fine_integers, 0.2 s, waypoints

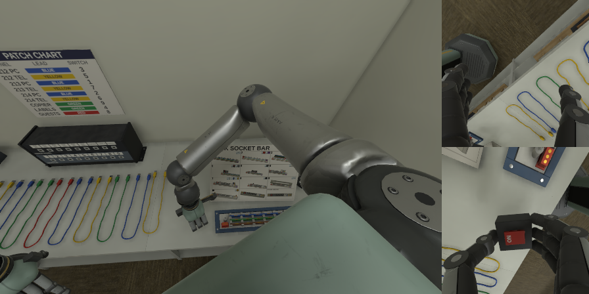R 374 -63 114, -1 0 -100, -100 1 1, 43, tips 0 -32 145, 23 29 147, 0 29 147, -23 29 147. L 401 383 210, -1 -1 -100, 96 26 -1, 126, tips 0 76 145, 23 -74 147, 0 -74 147, -23 -74 147. Base. Head -30 50. Camera 123 -36 839, 55 -32 -77, -50 -87 0
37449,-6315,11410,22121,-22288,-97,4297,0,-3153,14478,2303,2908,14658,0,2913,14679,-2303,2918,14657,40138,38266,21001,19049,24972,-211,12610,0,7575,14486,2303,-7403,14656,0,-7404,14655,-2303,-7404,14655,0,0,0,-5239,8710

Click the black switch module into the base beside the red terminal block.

37416,-6307,11432,22120,-22285,-84,2820,0,-504,13558,2303,1337,14273,0,1390,14294,-2303,1348,14273,40102,38267,21015,19043,24962,-182,12610,0,7575,14485,2303,-7410,14652,0,-7410,14652,-2303,-7410,14652,7,-94,-1188,-5236,8709
